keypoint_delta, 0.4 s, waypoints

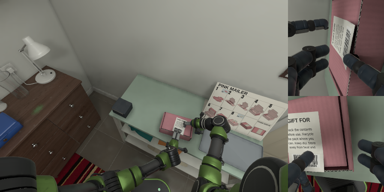R 302 885 356, -10 98 17, 92 16 -36, 64, tips 0 -41 145, 12 40 147, -12 40 147. L 205 894 335, 35 30 89, -11 95 -28, 20, tips 0 19 145, 12 -18 147, -12 -18 147. Base. Head 0 54. Camera 987, -1 82 58, 100 1 0

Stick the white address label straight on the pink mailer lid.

R518536456487485526492501516t500497500i500503500m500503500 L500500500499504499500496502t500500500i500500500m500500500 B500500500
